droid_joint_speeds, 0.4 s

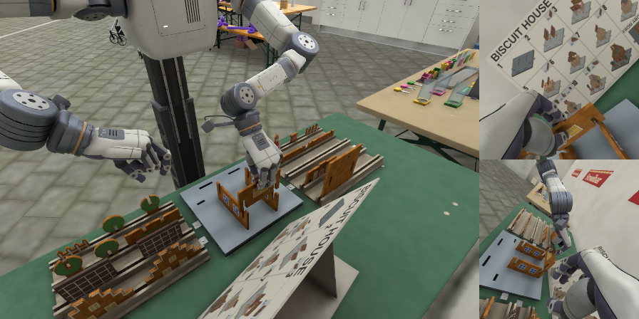R joints -67 111 39 101 155 -39 -90, 478 -284 274, 6 21 -98, 26 94 22, 31, tips 15 24 124, 23 70 126, 6 70 125, -10 40 67, -22 39 60. L joints 57 12 -86 88 20 -78 79, 553 -45 153, 2 1 -100, -100 3 -2, 2, tips 15 -36 124, 24 -54 125, 6 -53 125, -10 -43 56, -22 -41 51. Torso joints 839. Base. Camera 914 -356 618, -64 44 -63, 59 81 -4

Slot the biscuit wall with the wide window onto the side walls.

[0.00, 0.00, 0.00, 0.00, 0.00, 0.00, 0.00, 0.67, 0.000, 0.000, 0.000, 0.000, 0.000, 0.000, 0.000, 0.000, 0.000, 0.000, 0.000, 0.000, 0.000, 0.000, 0.000, -0.09, -0.03, -0.03, -0.12, -0.09, 0.11, 0.02, 1.00, 0.000, 0.000, 0.000, 0.000, 0.000, 0.000, 0.000, 0.000, 0.000, 0.000, 0.000, 0.000, 0.000, 0.000, 0.000, 0.000, 0.000, 0.000, 0.000]
